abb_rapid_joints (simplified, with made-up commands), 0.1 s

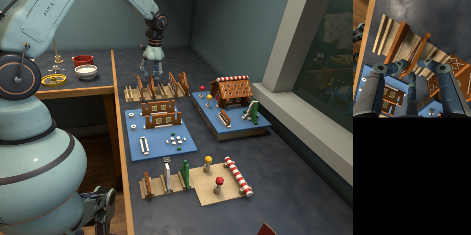R joints 34 32 91 10 53 28, 425 -282 97, -3 8 -100, 38 -92 -8, 27, tips 0 -20 147, 19 11 147, -20 11 147. Torso joints 240. Base. Camera -493 -479 532, 81 6 -58, 11 -99 5
MoveAbsJ [33.9,32.0,91.3,10.1,53.3,27.7], v10, fine, tool0;
g_MoveTo 26.9;
Set_thumb [0.0,-20.4,146.6];
Set_index [18.7,10.6,146.8];
Set_middle [-19.5,11.0,146.7];
Set_torso [239.6];
Set_base [0.0,0.0,0.0];

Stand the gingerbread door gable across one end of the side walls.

MoveAbsJ [33.9,33.0,91.5,10.3,51.9,27.5], v80, fine, tool0;
g_MoveTo 17.1;
Set_thumb [0.0,-15.4,146.6];
Set_index [13.7,7.6,146.8];
Set_middle [-14.5,9.0,146.7];
Set_base [0.1,0.0,0.0];
